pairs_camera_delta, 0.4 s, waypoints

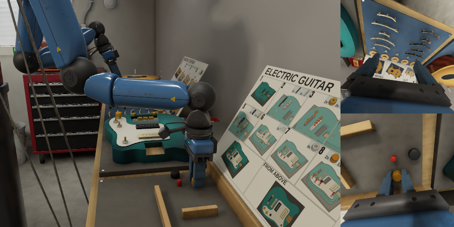R 70 175 740, -2 96 28, -20 -28 94, 24. L -251 -178 1318, 34 86 38, -33 -27 91, 94. Base. Camera 1260, 1 -96 -28

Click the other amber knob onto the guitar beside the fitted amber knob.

R: position x=+0 y=-11 z=-3 rotation rx=+0.0 ry=+0.2 rz=-0.3 grip=-9 | L: position x=+0 y=+0 z=+0 rotation rx=-0.1 ry=+0.0 rz=+0.2 | base forward=+0 left=+0 turn_left=+0.0
